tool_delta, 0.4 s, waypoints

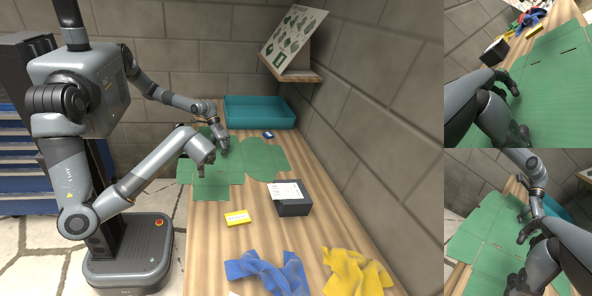R -40 559 631, 2 99 13, 12 -13 98, 33, tips 17 12 110, 27 80 112, 6 44 75, -13 40 67. L 23 650 854, 11 98 -17, -57 20 79, 33, tips 17 -13 110, 27 -80 112, 6 -44 75, -13 -40 67. Base. Camera 662, 3 59 80, 100 -5 0

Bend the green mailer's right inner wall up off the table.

R494486512500499511501t500500500i501500500m500500499r500500499 L501501508501501500502t500502502i500500500m500500500r500500500 B500500501
